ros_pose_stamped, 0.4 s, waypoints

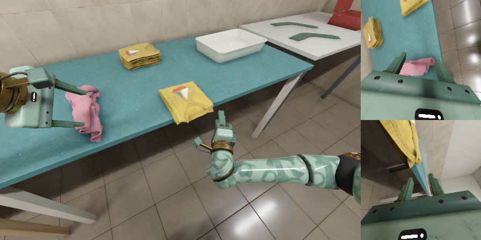R 586 -151 16, 99 -14 0, 0 -1 100, 41. L 490 264 163, 56 -25 -79, -81 -1 -58, 73. Base. Head 0 49. Camera 225 0 417, 66 0 -75, 0 -100 0
right_pose: {position: {x: 0.5857, y: -0.1505, z: 0.0157}, orientation: {x: 0.537, y: 0.461, z: 0.467, w: 0.530}}
right_gripper: {position: 0.0406}
left_pose: {position: {x: 0.4897, y: 0.2635, z: 0.1630}, orientation: {x: -0.644, y: 0.692, z: -0.301, w: 0.128}}
left_gripper: {position: 0.0734}
base: {forward: 0.0000, left: 0.0000, turn_left: 0.000}
head: {pan: -0.001, tilt: 0.851}

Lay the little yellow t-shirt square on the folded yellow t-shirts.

right_pose: {position: {x: 0.5857, y: -0.1510, z: 0.0150}, orientation: {x: 0.537, y: 0.460, z: 0.464, w: 0.534}}
right_gripper: {position: 0.0409}
left_pose: {position: {x: 0.5015, y: 0.2571, z: 0.1622}, orientation: {x: -0.646, y: 0.687, z: -0.302, w: 0.142}}
left_gripper: {position: 0.0764}
base: {forward: -0.0001, left: 0.0001, turn_left: 0.000}
head: {pan: -0.002, tilt: 0.851}
